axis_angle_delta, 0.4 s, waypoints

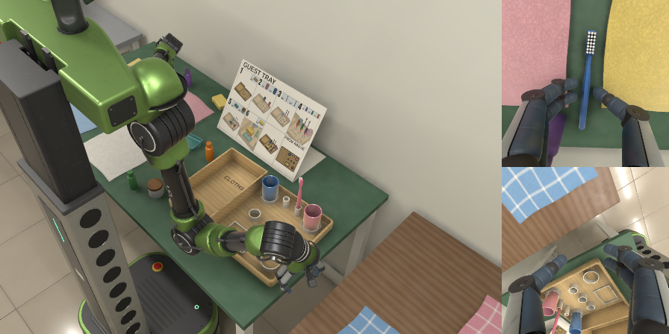R 195 -589 182, 0 0 -100, -91 42 0, 54, tips 0 -36 146, 12 35 146, -12 35 146. L 602 540 27, 0 0 -100, 5 100 0, 22, tips 0 20 145, 12 -19 147, -12 -19 147. Base. Camera -362 -972 1312, 49 49 -72, 72 -70 0

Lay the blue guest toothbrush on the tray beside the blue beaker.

right position: 0.0 0.0 0.0; thumb: 0.0 0.0 0.0; index: 0.0 0.0 0.0; middle: 0.0 0.0 0.0
left position: 0.0 0.0 -1.3; rotation: -0.02 0.17 0.99 0.4; gripper: 2.2; thumb: 0.0 0.0 0.0; index: 0.0 0.0 0.0; middle: 0.0 0.0 0.0
base: 0.0 0.0 0.0
